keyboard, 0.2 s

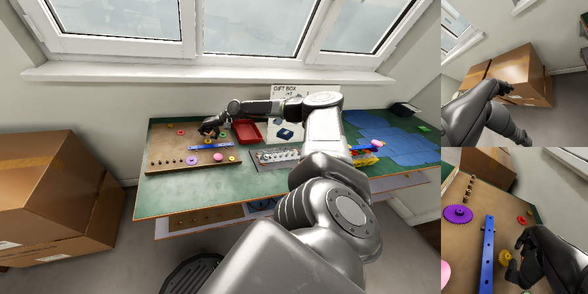R -9 529 552, -8 100 -2, -96 -7 26, 11, tips 17 28 106, 18 65 108, 6 43 74, -10 40 66, -21 39 60. L -446 309 15, 0 100 0, 71 0 -70, 96, tips 15 12 123, 21 -106 124, 4 -106 125, -13 -107 122, -28 -104 102. Base. Head -46 41. Camera 557, 8 73 68, 99 -11 0

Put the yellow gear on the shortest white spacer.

R> f11 s6 x1
